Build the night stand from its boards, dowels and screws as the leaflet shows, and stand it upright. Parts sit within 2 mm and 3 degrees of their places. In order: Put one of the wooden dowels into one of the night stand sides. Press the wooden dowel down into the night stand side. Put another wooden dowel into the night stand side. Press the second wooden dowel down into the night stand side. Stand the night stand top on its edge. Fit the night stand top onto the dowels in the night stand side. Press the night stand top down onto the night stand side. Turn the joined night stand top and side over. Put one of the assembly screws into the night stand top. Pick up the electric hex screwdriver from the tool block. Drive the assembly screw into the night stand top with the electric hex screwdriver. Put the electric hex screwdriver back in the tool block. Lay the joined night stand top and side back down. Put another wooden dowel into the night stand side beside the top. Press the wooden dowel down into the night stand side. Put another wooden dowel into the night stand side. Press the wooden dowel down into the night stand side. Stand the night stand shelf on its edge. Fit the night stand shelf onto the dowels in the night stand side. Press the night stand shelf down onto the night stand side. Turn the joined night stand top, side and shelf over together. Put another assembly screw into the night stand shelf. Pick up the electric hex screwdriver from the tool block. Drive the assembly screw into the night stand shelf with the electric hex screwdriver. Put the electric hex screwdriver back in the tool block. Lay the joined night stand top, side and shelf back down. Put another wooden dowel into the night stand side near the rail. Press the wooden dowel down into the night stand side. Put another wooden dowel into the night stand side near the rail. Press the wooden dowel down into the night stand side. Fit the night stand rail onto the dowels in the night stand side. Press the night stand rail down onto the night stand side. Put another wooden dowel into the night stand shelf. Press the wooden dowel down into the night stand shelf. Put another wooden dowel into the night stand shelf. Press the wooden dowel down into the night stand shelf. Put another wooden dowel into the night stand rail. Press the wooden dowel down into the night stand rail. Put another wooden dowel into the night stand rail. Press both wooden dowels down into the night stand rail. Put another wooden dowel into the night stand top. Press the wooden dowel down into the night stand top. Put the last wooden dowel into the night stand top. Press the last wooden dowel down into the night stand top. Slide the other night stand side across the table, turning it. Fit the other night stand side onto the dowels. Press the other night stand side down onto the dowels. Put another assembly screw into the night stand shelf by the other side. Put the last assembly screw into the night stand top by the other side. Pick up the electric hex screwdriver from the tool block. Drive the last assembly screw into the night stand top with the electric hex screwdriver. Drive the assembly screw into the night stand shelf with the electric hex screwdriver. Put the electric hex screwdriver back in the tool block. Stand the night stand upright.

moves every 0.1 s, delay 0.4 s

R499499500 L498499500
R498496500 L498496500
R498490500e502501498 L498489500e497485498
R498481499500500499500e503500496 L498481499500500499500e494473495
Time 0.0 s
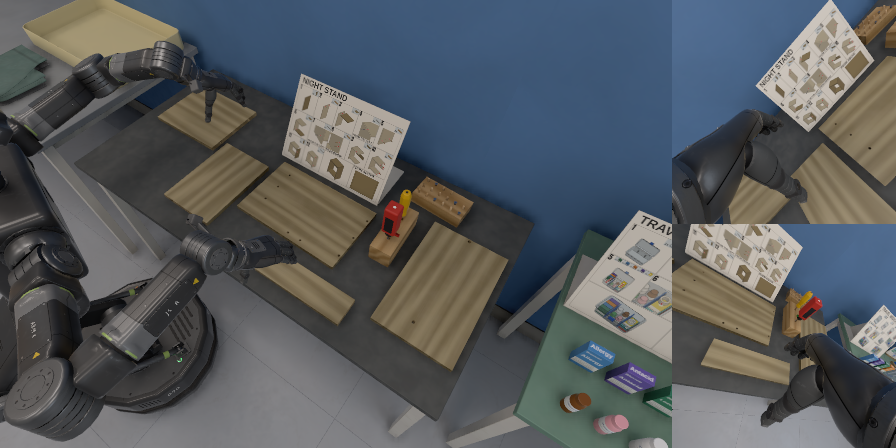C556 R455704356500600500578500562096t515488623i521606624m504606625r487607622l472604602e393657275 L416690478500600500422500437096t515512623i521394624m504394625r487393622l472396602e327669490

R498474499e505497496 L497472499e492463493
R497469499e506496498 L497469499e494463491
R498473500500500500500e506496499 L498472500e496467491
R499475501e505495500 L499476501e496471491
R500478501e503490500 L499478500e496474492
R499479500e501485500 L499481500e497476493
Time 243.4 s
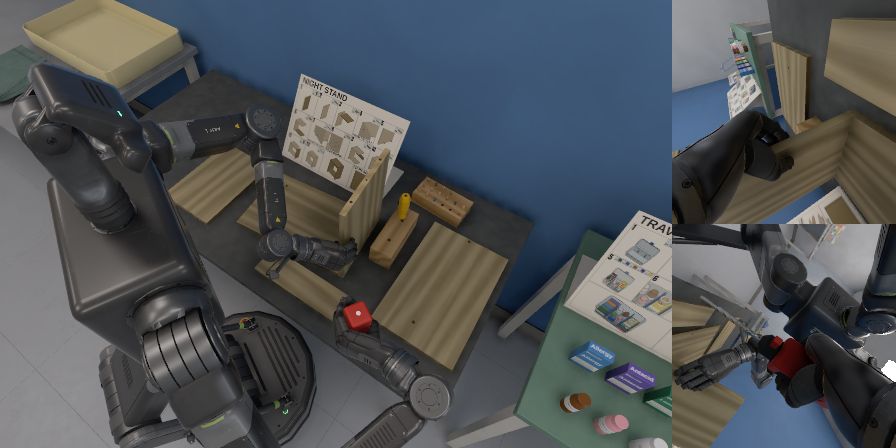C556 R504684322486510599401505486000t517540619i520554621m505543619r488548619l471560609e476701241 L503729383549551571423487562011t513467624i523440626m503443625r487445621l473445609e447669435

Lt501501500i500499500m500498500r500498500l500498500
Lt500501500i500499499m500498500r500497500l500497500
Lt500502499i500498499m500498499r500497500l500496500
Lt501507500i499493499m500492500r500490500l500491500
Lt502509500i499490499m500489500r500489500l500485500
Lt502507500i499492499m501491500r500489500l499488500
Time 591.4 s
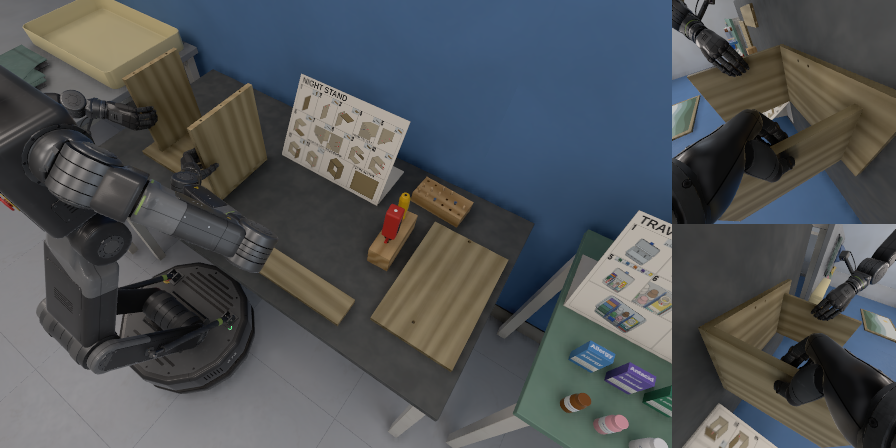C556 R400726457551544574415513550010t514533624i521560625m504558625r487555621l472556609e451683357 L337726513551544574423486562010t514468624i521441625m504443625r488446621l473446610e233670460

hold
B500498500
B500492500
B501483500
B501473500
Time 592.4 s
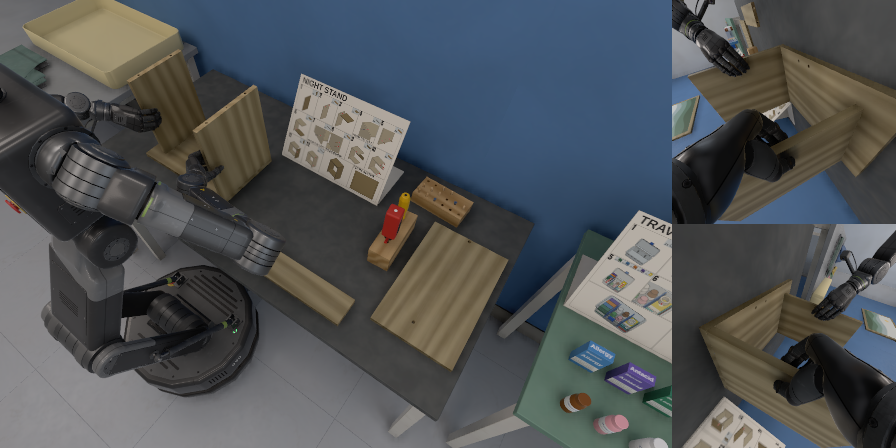C556 R406726453551545574415514550011t514533624i521560625m504558625r487555622l472556609e456683354 L343725509551545573423486562010t515468624i521442625m504444625r487446621l473446610e238668457

B502435500
B502431501
B502431501
B502430501
B502431500
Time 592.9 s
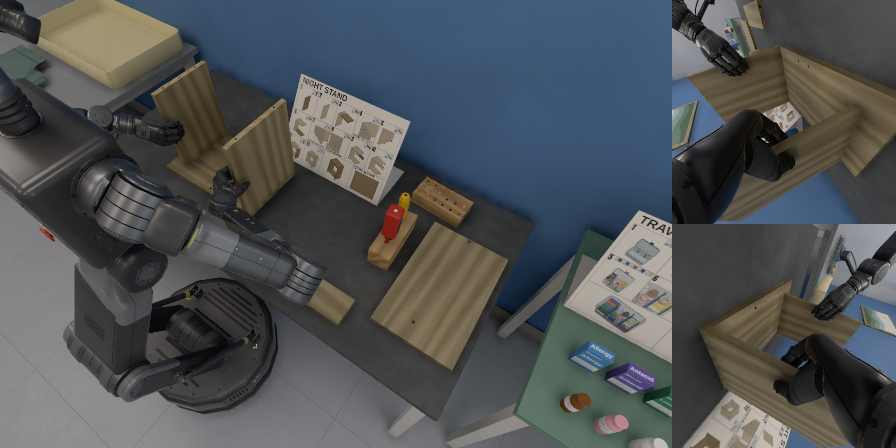C556 R430726436551545574415514550010t514533624i521560625m504558626r487555622l472556609e478683338 L367725492551545573423486562010t515468624i521441625m504444625r487446621l473446610e260668442

B501435500
B501438500
B502444501
B502449501
B501456501
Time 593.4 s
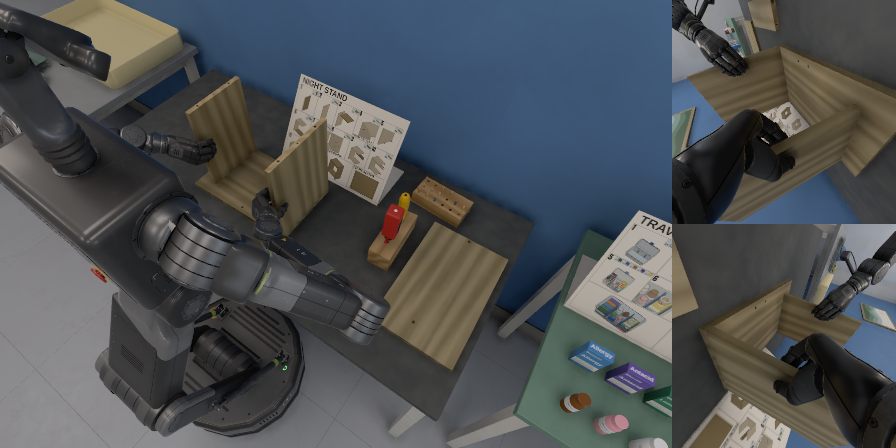C556 R460726416550545574415514550010t514533624i521560625m504558625r487555622l472556609e509683318 L398725471551545574423486562010t515468624i521441625m504444625r487446621l473446610e290668421

B501464500
B501473500
B500482500
Lt500472488m501507497r500501500 B500491500
hold
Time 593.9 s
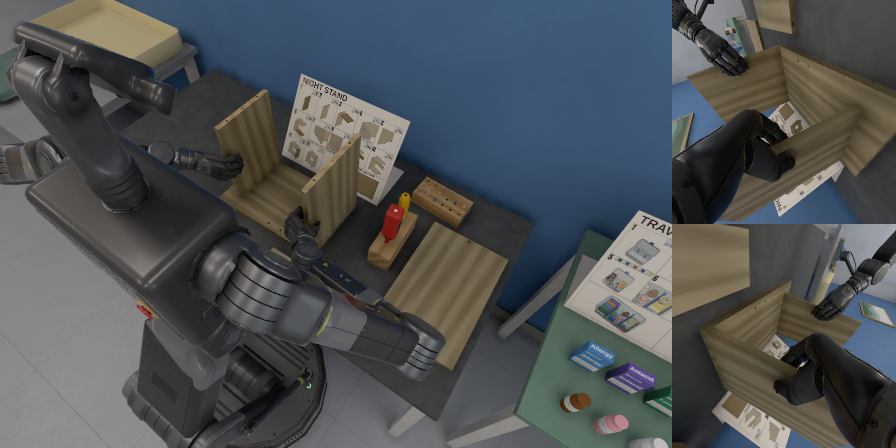C556 R483726400550545574414513550010t514533624i521560625m504558625r487555622l472556609e532683302 L420725456551545574423486562010t515468624i521441625m504444625r487446621l473446610e313668404

hold
Rt503527489m500495497
hold
hold
R501500500500500500500t502518494i499490497m500497499r501496498 L501499500t499482494i500510497m500505498
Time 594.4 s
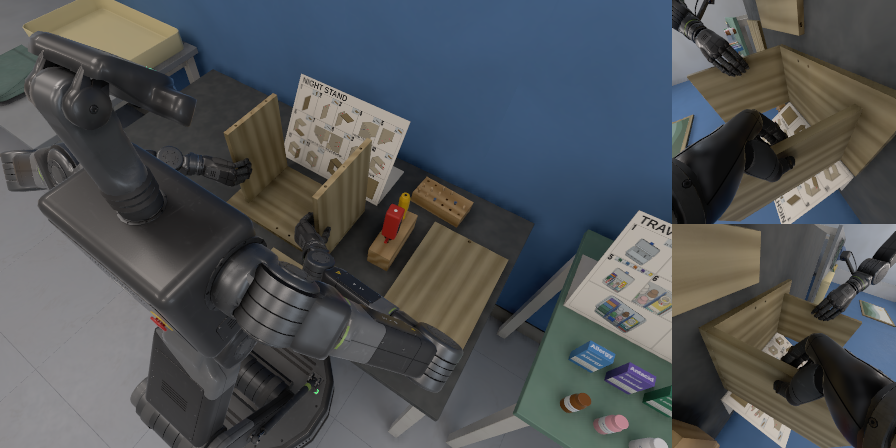C556 R488726396550545574415514550010t514533624i521559625m504557625r487554621l472556609e540683297 L426725452551545574423486562010t515467624i521441626m504443625r487445621l473446610e321668399

Rt500504499i500498499m500499500r500499500 Lt500496499i500502499m500501499r500501500
Rt500499500i500501500m500501500r500501500l500501500 Lt500501500i500499500m500499500r500499500l500499500
Rt500499500i500501500m500501500r500501500l500502500 Lt500501500i499499500m500499500r500498500l500498500
Rt500499500i500502500m500502500r500502500l500503500 Lt499502500i500498500m500498500r500498500l500497500
Rt500498500i500502500m500503500r500503500l500503500 Lt500502500i500498500m500498500r500497500l500497500
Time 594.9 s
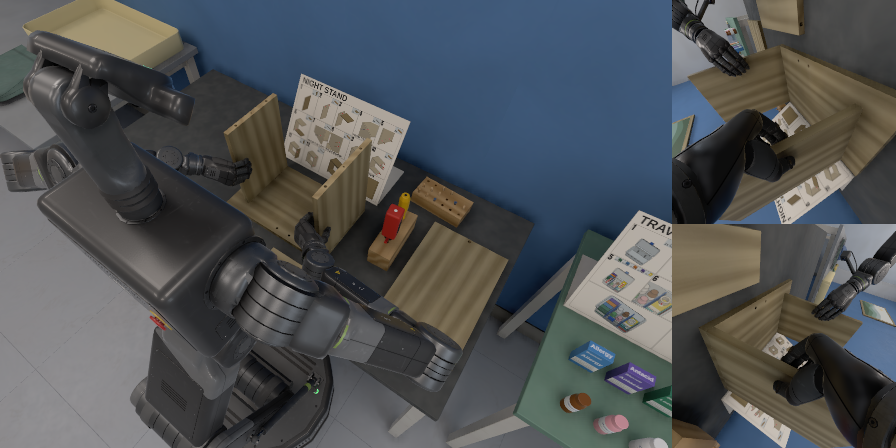C556 R488726396551544574415514550011t514533624i520560626m504558625r487554621l472556609e539683297 L426725452551544574423486562011t515467624i521440626m504443626r487445621l473446610e321669399

Rt500494500i500506500m500508500r500509500l500508500 Lt500506500i500494500m500492500r500491500l500491500
R501499500t501490499i500510500m500511500r501510500l500512500 Lt500509500i500491500m500488500r501489500l500487500
Rt501493500i500508500r500511500l501511500 Lt500507500m500491500r500489500l500487500
Rt501497500r500508500l500508500 Lt500503500r500493500l500491500
Rr500505500
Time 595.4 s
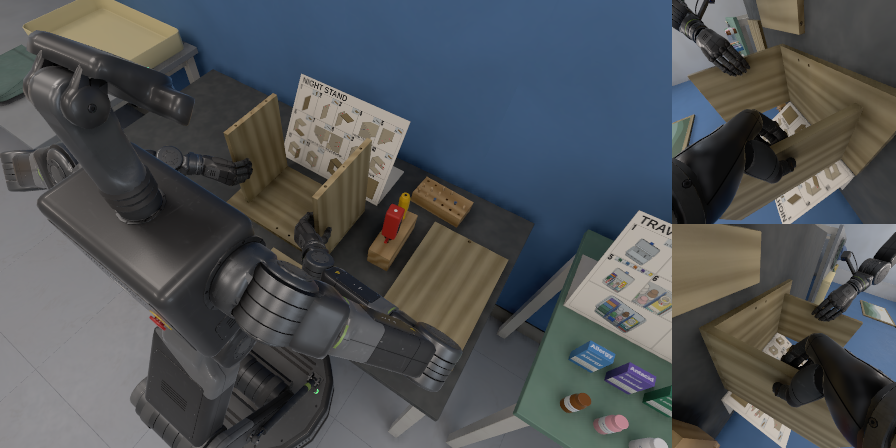C556 R488726396551545574415514550018t514529625i521563626m504561625r487558622l472560609e539683297 L426725452551544574423486562017t515471624i521437626m504439626r487441622l473442610e320668399

Rt500501500
Rl500501500
hold
hold
hold
hold
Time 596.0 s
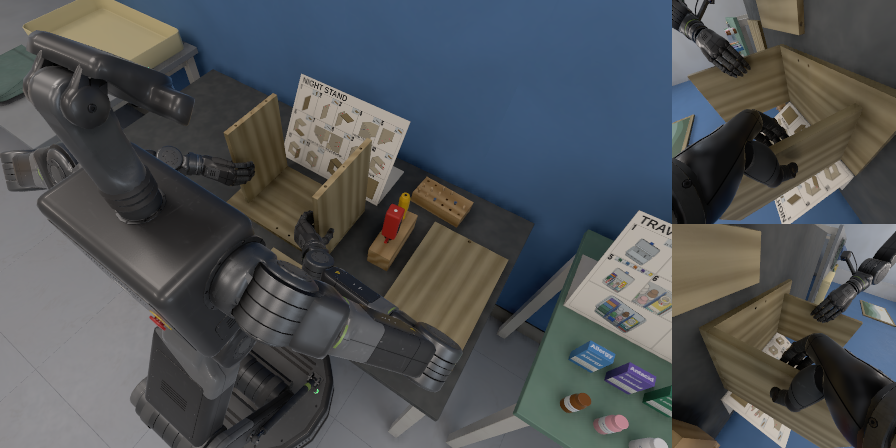C556 R488726396551545574415514550034t515522624i521571626m503571625r488572622l472574609e539683297 L425725452551544574423486562034t515478624i521429626m504429626r487428622l473427610e320668399

hold
R502500501 L502500501
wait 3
R496496493 L499498498
R490491486 L497496495
R482483481500500501500 L495494491
R476477484501500503500 L494493489
R470473502502500507500 L493493488
R467471523502501510500 L493493488
